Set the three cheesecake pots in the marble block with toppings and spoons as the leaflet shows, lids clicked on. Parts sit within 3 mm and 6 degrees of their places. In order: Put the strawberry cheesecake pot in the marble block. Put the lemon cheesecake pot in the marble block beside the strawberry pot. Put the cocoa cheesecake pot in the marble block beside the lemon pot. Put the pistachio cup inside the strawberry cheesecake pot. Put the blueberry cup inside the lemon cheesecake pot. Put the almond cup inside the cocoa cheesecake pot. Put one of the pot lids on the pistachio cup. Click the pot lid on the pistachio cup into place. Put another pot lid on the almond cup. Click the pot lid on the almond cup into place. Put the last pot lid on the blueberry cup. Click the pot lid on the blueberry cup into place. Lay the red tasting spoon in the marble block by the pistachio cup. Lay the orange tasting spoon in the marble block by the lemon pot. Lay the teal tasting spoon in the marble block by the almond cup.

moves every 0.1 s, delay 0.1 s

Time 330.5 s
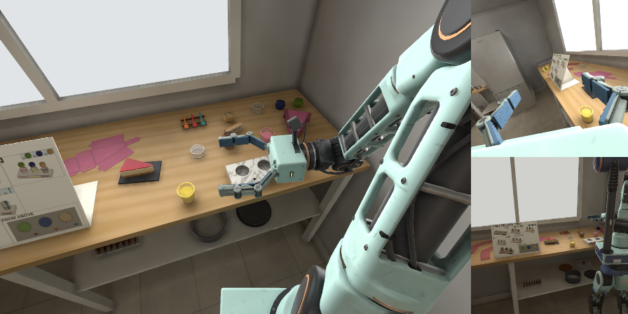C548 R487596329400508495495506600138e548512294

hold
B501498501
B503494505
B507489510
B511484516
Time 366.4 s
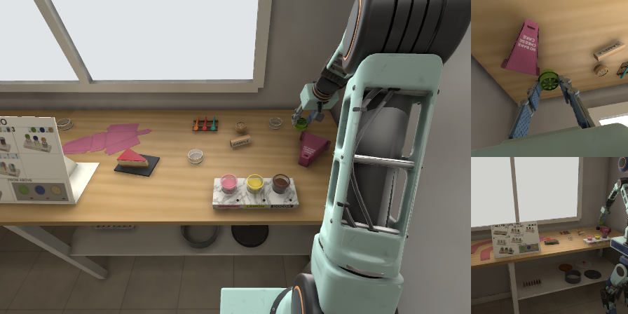C548 R558631413496591541400501490044e538522312

R458500465499490501500
R458500466499490501500
R458501466499491500500
R458501466499491500500
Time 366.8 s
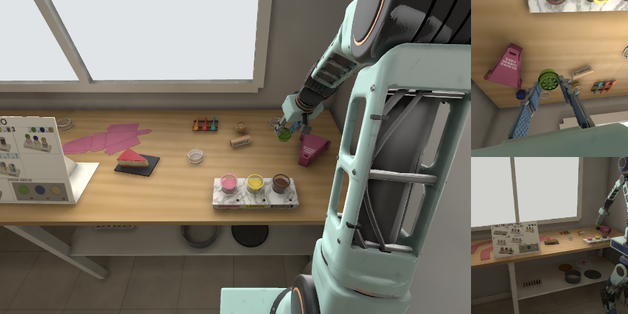C548 R540631398490591540403500476044e534514301

R458500465499490500500
R459500465499490501500
R458500465499490501500
R459500466500490500500
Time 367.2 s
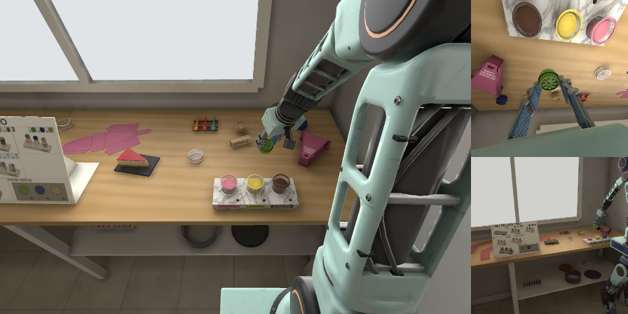C548 R522631383485591538407500462044e531509290

R458501465500490500500
R458502465499490500500
R462504469499491500500
R466506473499493501500
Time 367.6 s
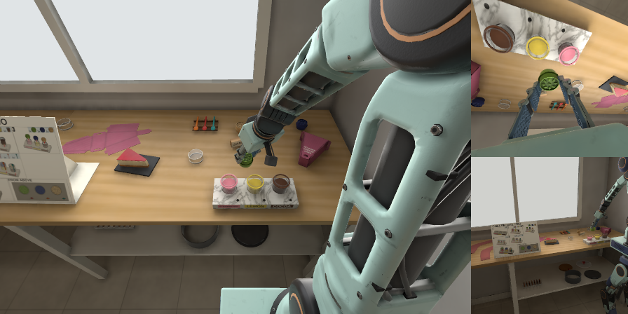C548 R503632368480591535414501449044e528506281

R476509480
R486511488
R494510495
R498506499
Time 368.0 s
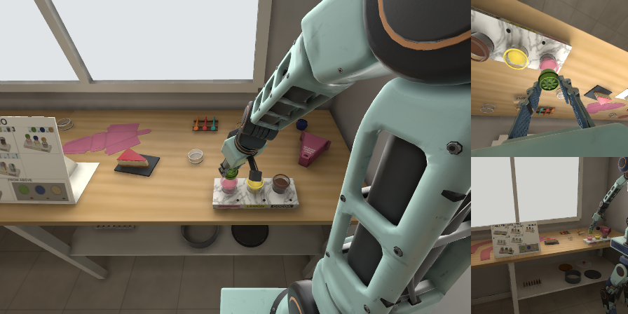C548 R493636359477591534417500444044e526506280

R500503500
R500501500500499500500
hold
hold
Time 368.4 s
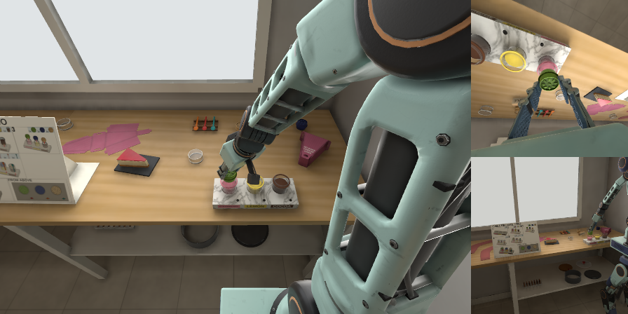C548 R492637358477591533418500443044e526506281

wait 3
R500504501
R500509501
R500511501
R500511500
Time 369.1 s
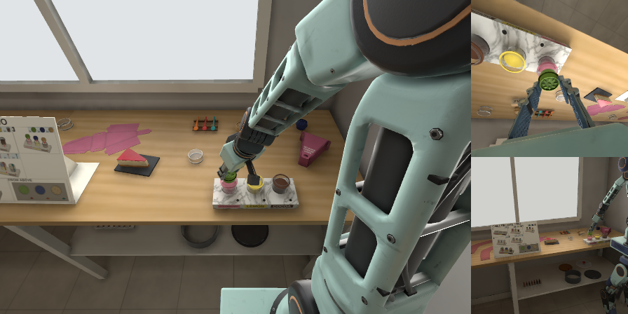C548 R492638359477591533418500443044e526507283

R499510500
R500509500
R500507500
R500504500500500500515
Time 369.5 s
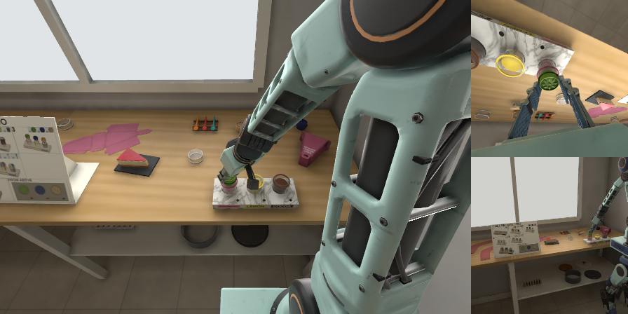C548 R492644359477592533418500443044e526508288

R500502500
hold
hold
hold
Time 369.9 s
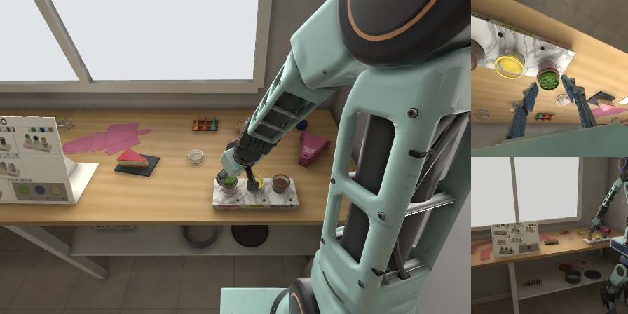C548 R492645359477592533418500443059e527508289

hold
R503487499500502500500
R507476500500503500500
R519478513500506500500
R531490530500509500512
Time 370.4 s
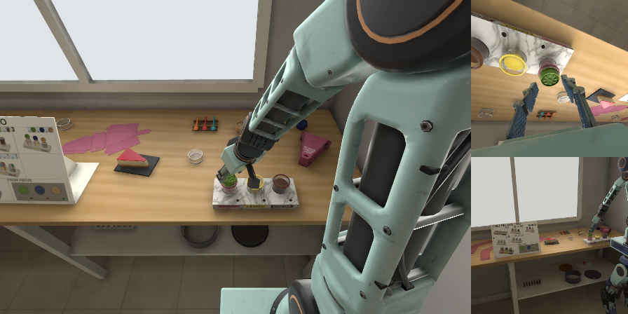C548 R493640359478591534416500445059e526507283

R538497540500510500500
R539499540500510500500
R538499539500510500500
R539500540500511499500
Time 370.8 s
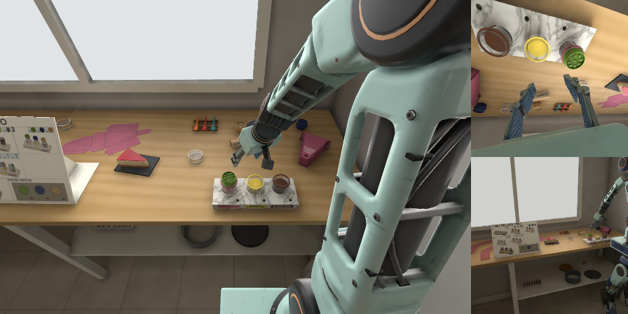C548 R508637373482591536410499457071e528508288

R539501540500511499500e500510525
R539500540501511500500e500511525
R538500540501511500500e502513525
R539500540501511499500
